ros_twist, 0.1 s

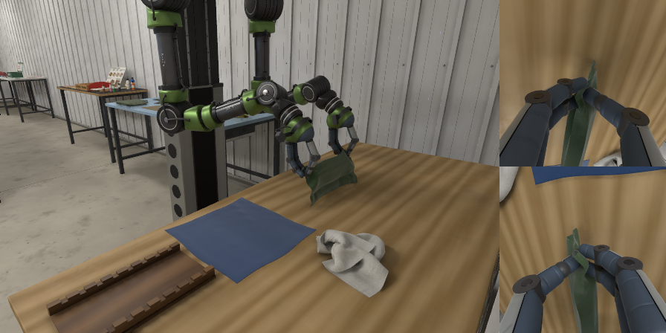R 519 -100 965, 24 0 -97, -97 -1 -24, 0, tips 0 -9 144, 12 4 146, -12 3 146. L 518 137 964, 24 1 -97, 97 7 24, 0, tips 0 8 145, 12 -3 147, -12 -6 147. Base. Camera 980 -808 1279, -65 68 -34, 73 69 -1

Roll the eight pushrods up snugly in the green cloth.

right_twist: {linear: {x: -0.027, y: 0.003, z: 0.042}, angular: {x: -0.03, y: -0.20, z: 0.00}}
right_gripper: {position: 0.000}
right_thumb: {thumb_x: 0.000, thumb_y: 0.000, thumb_z: 0.000}
right_index: {index_x: 0.000, index_y: 0.000, index_z: 0.000}
right_middle: {middle_x: 0.000, middle_y: 0.000, middle_z: 0.000}
left_twist: {linear: {x: -0.031, y: -0.002, z: 0.041}, angular: {x: 0.03, y: -0.19, z: 0.00}}
left_gripper: {position: 0.000}
left_thumb: {thumb_x: 0.000, thumb_y: 0.000, thumb_z: 0.000}
left_index: {index_x: 0.000, index_y: 0.000, index_z: 0.000}
left_middle: {middle_x: 0.000, middle_y: 0.000, middle_z: 0.000}
cmd_vel: {linear: {x: 0.000, y: 0.000}, angular: {z: 0.00}}
